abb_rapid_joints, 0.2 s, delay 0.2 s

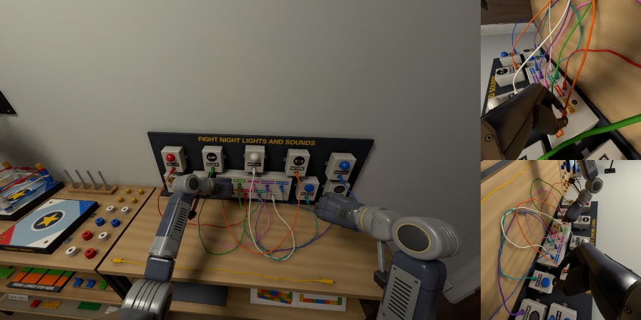R joints 24 28 -6 123 40 -97 -82, 496 -228 215, 73 -23 -65, 31 95 0, 7, tips 15 31 125, 15 63 125, 7 43 74, -10 40 66, -21 39 59. L joints 7 41 -11 75 37 -68 -108, 681 124 112, 80 10 -59, 0 98 18, 2, tips 13 -35 124, 16 -58 125, 7 -45 64, -10 -43 57, -21 -41 52. Torso joints 544. Base. Camera 123 7 626, 84 7 -54, 8 -100 0
T_ROB_R: MoveAbsJ [23.9,27.9,-5.9,123.0,39.9,-97.4,-81.7], vmax, fine, tool0;
T_ROB_R: g_MoveTo 7.3;
T_ROB_R: Set_thumb [14.9,30.7,124.7];
T_ROB_R: Set_index [15.4,63.1,125.3];
T_ROB_R: Set_middle [6.7,43.1,73.9];
T_ROB_R: Set_ring [-10.0,40.3,66.0];
T_ROB_R: Set_little [-21.3,39.2,59.5];
T_ROB_L: MoveAbsJ [7.0,40.5,-10.7,74.8,37.3,-67.6,-108.4], vmax, fine, tool0;
T_ROB_L: g_MoveTo 1.7;
T_ROB_L: Set_thumb [13.2,-34.6,124.4];
T_ROB_L: Set_index [15.9,-57.9,125.3];
T_ROB_L: Set_middle [6.9,-44.6,64.3];
T_ROB_L: Set_ring [-9.9,-42.8,57.4];
T_ROB_L: Set_little [-21.4,-41.4,52.1];
Set_torso [543.9];
Set_base [0.0,0.0,0.0];

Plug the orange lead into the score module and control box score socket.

T_ROB_R: Set_thumb [15.0,30.8,124.8];
T_ROB_R: Set_index [14.9,62.9,125.2];
T_ROB_R: Set_middle [6.6,43.5,73.1];
T_ROB_R: Set_ring [-10.0,40.3,66.1];
T_ROB_R: Set_little [-21.5,39.6,59.1];
T_ROB_L: MoveAbsJ [6.6,42.3,-10.7,72.1,37.6,-67.6,-108.3], vmax, fine, tool0;
T_ROB_L: g_MoveTo 0.0;
T_ROB_L: Set_thumb [14.8,-45.1,121.3];
T_ROB_L: Set_index [17.0,-48.5,122.5];
T_ROB_L: Set_middle [6.9,-44.6,63.2];
T_ROB_L: Set_ring [-9.9,-42.8,56.0];
T_ROB_L: Set_little [-21.3,-41.4,51.2];
Set_base [0.2,0.0,0.0];
